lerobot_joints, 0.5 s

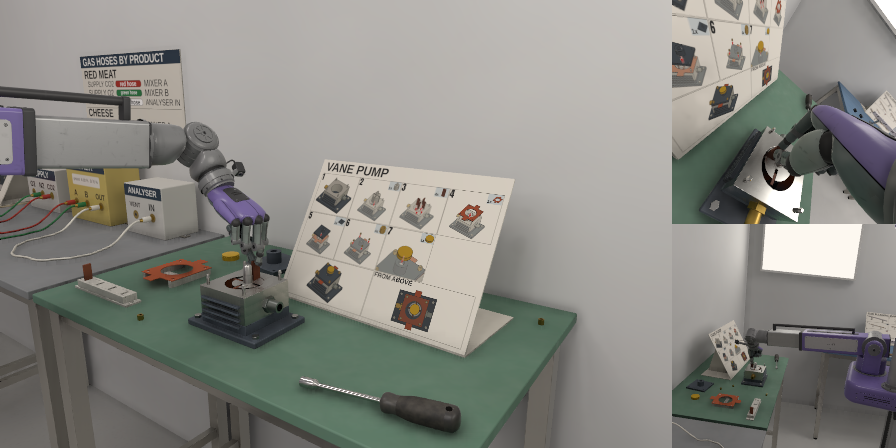R joints 0 84 154 -39 -80 86, 714 -118 939, 0 -4 -100, 16 -99 4, 0, tips 16 46 122, 16 62 122, 6 35 73, -8 29 64, -17 31 56. Torso joints 700. Base. Camera 193 -888 1235, 67 70 -25, 72 -69 -1
{"j1.pos": 0.4, "j2.pos": 84.2, "j3.pos": 153.6, "j4.pos": -39.3, "j5.pos": -79.7, "j6.pos": 86.0, "grip.pos": 0, "thumb_x.pos": 16.3, "thumb_y.pos": 46.4, "thumb_z.pos": 121.7, "index_x.pos": 16.3, "index_y.pos": 61.9, "index_z.pos": 122.0, "middle_x.pos": 6.4, "middle_y.pos": 34.6, "middle_z.pos": 72.9, "ring_x.pos": -7.6, "ring_y.pos": 28.8, "ring_z.pos": 63.9, "little_x.pos": -16.9, "little_y.pos": 30.7, "little_z.pos": 56.2, "t1.pos": 699.5, "forward.pos": 0.0, "left.pos": 0.0, "turn_left.pos": 0.0}

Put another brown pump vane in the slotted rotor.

{"j1.pos": 0.3, "j2.pos": 82.0, "j3.pos": 155.9, "j4.pos": -39.5, "j5.pos": -78.0, "j6.pos": 87.4, "grip.pos": 0, "thumb_x.pos": 16.4, "thumb_y.pos": 56.0, "thumb_z.pos": 117.7, "index_x.pos": 17.3, "index_y.pos": 54.2, "index_z.pos": 120.5, "middle_x.pos": 6.7, "middle_y.pos": 33.7, "middle_z.pos": 70.7, "ring_x.pos": -8.0, "ring_y.pos": 28.6, "ring_z.pos": 63.5, "little_x.pos": -16.4, "little_y.pos": 30.6, "little_z.pos": 56.8, "t1.pos": 699.5, "forward.pos": 0.0, "left.pos": 0.0, "turn_left.pos": 0.0}
